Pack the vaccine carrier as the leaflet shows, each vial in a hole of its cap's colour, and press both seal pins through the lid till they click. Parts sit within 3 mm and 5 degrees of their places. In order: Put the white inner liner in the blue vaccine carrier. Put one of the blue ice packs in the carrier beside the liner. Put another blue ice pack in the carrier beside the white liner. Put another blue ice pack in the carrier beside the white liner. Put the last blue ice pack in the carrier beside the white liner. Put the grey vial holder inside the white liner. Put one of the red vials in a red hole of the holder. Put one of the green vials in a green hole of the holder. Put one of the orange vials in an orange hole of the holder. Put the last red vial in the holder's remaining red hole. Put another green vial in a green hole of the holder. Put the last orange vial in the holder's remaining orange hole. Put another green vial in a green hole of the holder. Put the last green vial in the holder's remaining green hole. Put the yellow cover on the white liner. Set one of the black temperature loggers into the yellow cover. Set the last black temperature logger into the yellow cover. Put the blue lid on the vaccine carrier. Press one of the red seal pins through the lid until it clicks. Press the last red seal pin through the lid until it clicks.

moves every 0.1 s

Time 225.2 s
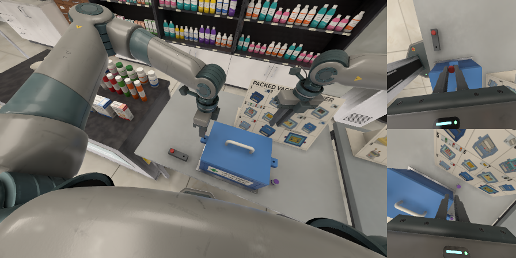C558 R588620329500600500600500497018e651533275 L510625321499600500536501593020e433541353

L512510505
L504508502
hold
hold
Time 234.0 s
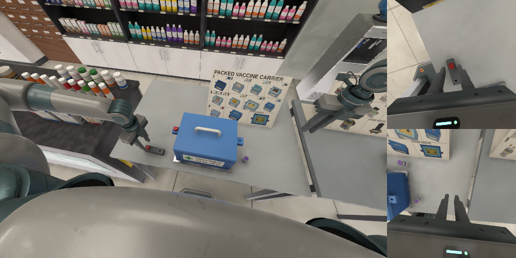C558 R622621322500600500597500476018e662539248 L435657323500600500536500593038e357558313

hold
hold
hold
hold
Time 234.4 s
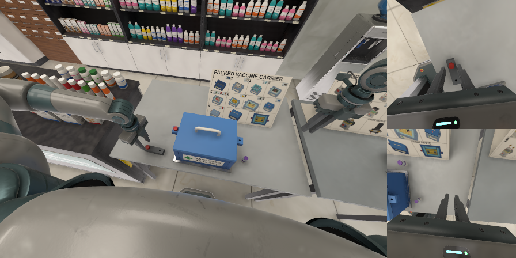C558 R622621322500600500597500476018e662539248 L435657323500600500536500593038e357558314

hold
hold
L500504499
L500509499
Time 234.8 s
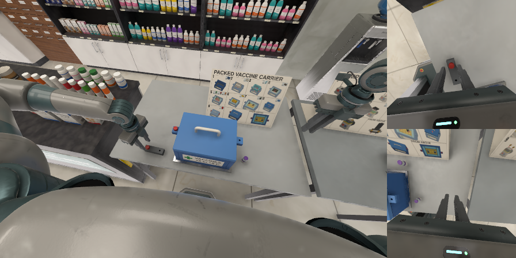C558 R622621322500600500597500476018e662539248 L435658323500600500536500593038e357558314

L500516499
L501520499
L501522499
L500521498
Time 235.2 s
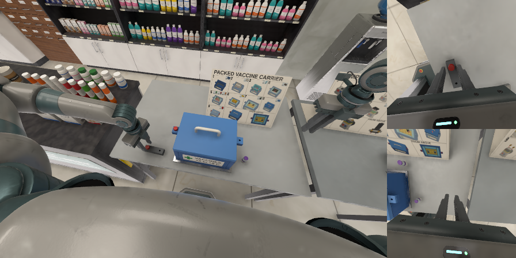C558 R622621322500600500597500476018e662539248 L436663323500600500536500593038e358561315

L499515499
hold
hold
L500500499500500500462
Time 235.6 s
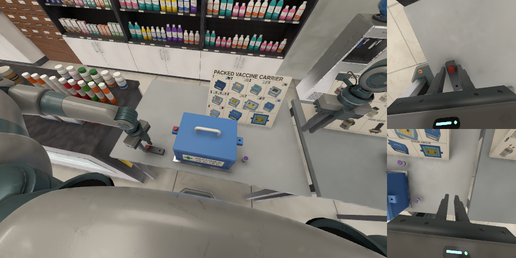C558 R622621322500600500597500476018e662539248 L435667323500600500536500593038e359563315

hold
hold
hold
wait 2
L500489499
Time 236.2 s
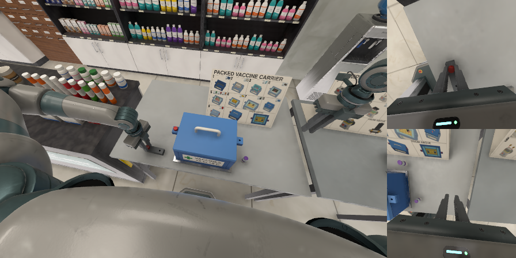C558 R622621322500600500597500476018e662539248 L435667323500600500536500593020e359563315

L502476499
L513459499500499500500
L527448499e516478521
L544443498500498500500e531475537
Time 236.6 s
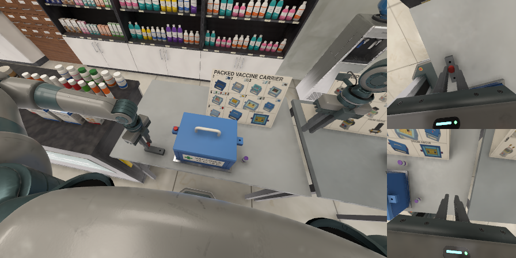C558 R622620322500600500597500476018e662539248 L439657323501600500535500594020e360560317

L555443497500498500500
L561443497500497500500
L564444497500497500500
L565445496
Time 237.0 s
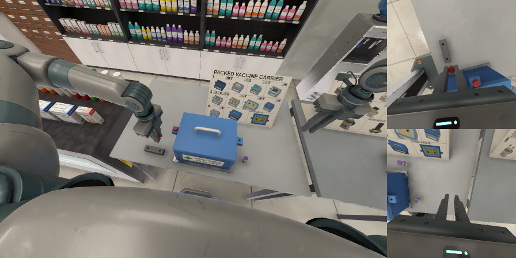C558 R621621322500600500597500476018e662539248 L456639322500600500532499595020e374551331

L567446496499497500500
L569449496e576463540
L571452496499497500500e579463534
L574456497500497500500e583464528
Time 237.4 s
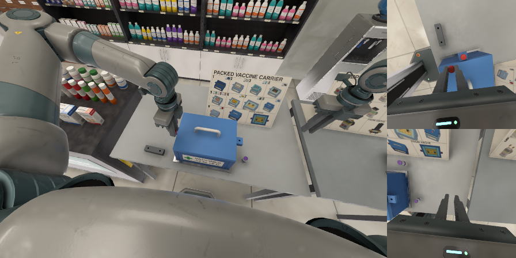C558 R621621322500600500597500476018e662539248 L478624322500600500530500596020e398541345

L576461496500497500500
L578466496500497499500
L580471496500497499500
L582477496500497499500
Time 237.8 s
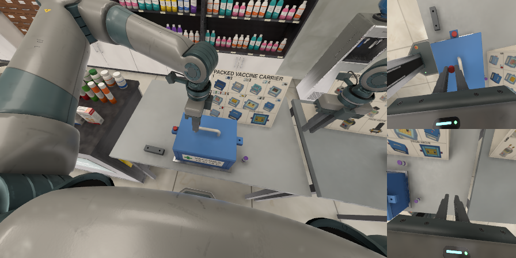C558 R621620322500600500597500476018e662539248 L505611321499600500526500597020e424531351

L583483496500497499500
L584488496500497499500e583492498
L584494496501497499500
L583503496501497499500
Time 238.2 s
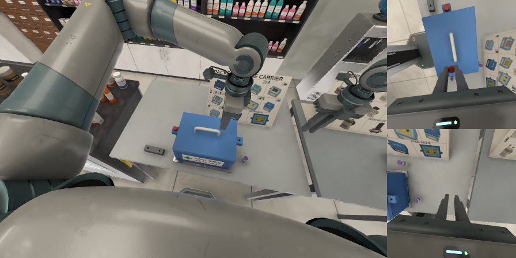C558 R621621322500600500597500476018e661539248 L531608320499600499523501597020e450528351

L579515497501497499500
L565534498
L548549499
L528552499
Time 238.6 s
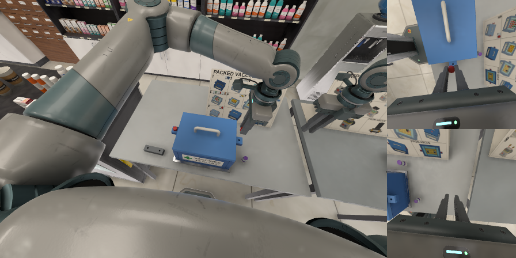C558 R621621322500600500597500476018e661539248 L551618319498600499520501598020e471535348

L513544499e516529498
L504529500e505517500
L500515500
hold
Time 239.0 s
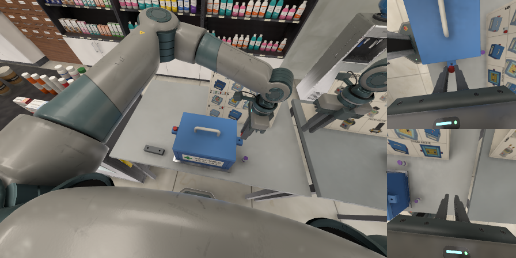C558 R621620322500600500597500476018e661539248 L554627319500600500520500598020e476541347

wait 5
L498499499
hold
L498499499
hold
hold
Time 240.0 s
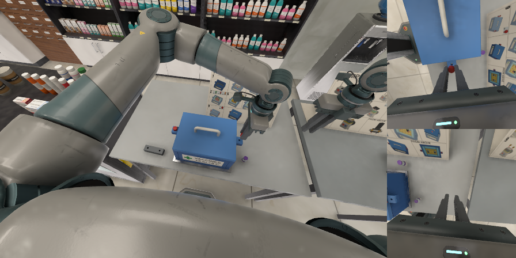C558 R621620322500600500597500476018e661539248 L553627319500600500521500598020e476542347

L498504500500499499500
L498508501
L498513501
L498516500
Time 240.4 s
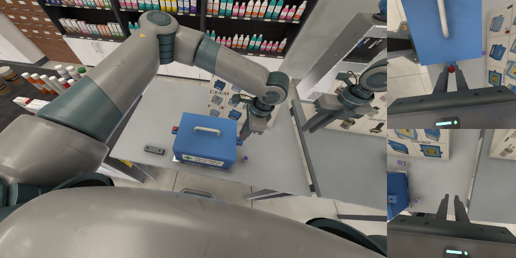C558 R621620322500600500597500476018e661539248 L553630319500600500520500598020e475543347

L499516499
L499515499
L499513499
L498511499
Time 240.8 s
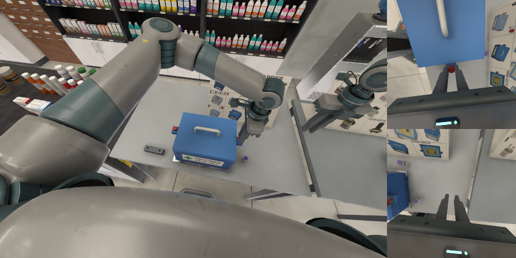C558 R621620322500600500597500476018e661539248 L553635319500600500520500598020e475546348

L498511499
L498513499
L498512499
L498512499
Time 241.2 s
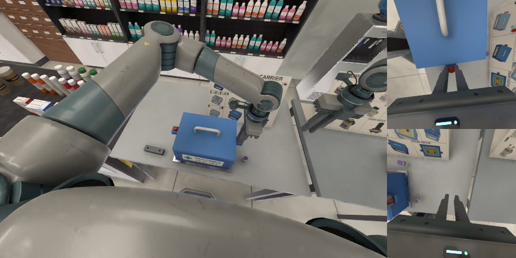C558 R621620322500600500597500476018e661539248 L553637320501600500520500598020e476548348

L498512499
hold
L498504499500500500500
L498501499
L498499499
L498497499
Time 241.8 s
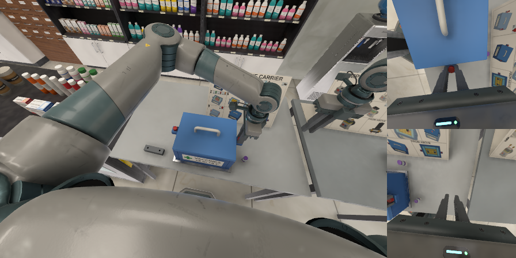C558 R621621322500600500597500476018e661539248 L553638320501600500520500598020e476549348

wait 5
L499499499
hold
hold
hold
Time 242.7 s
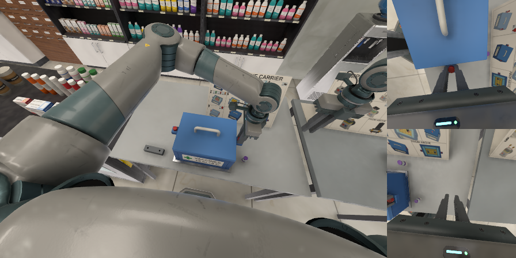C558 R621620322500600500597500476018e661539248 L553638319501600500520500598020e475549348

L498499499500500500510
hold
hold
L499499499
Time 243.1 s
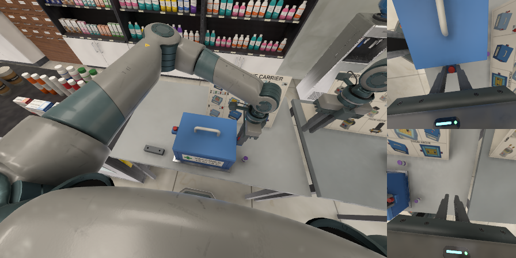C558 R621620322500600500597500476018e661539248 L553638319501600500520500598030e475549348

hold
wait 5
L498489499
L495477500
L484463502
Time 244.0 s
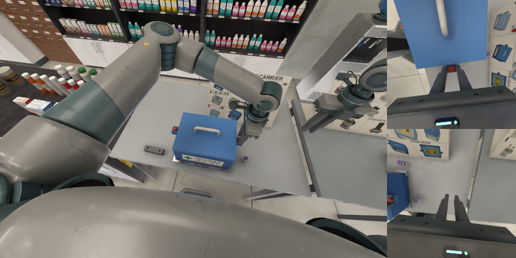C558 R621620322500600500597500476018e661539248 L553636319501600500520500598030e475548348

L471454504
L458448507
L452445508500500500530e451463508
L450445508e451463505
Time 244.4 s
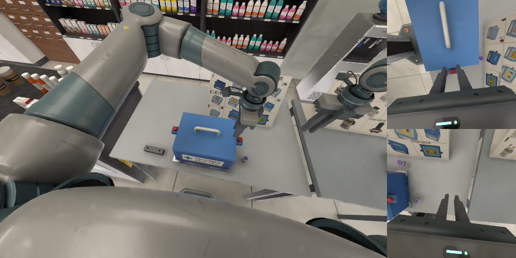C558 R621620322500600500597500476018e661539248 L543621321501600500520499598035e464538350

L452450507e452467503
L462468505e462479502
L473487503
L484499502499500501500
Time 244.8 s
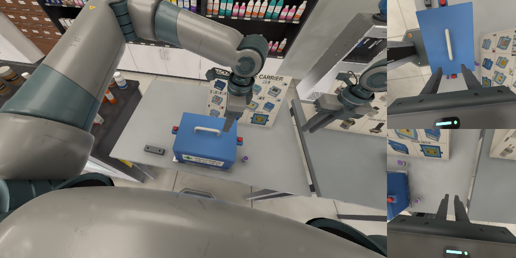C558 R621620322500600500597500476018e662539248 L531609324502600501520499598060e451530351

hold
hold
hold
hold
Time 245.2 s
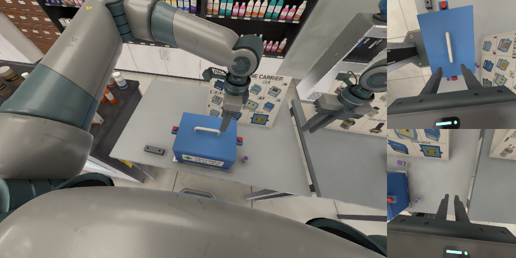C558 R621621322500600500597500476018e661539248 L529610324501600500520500598060e449530351

hold
hold
hold
hold
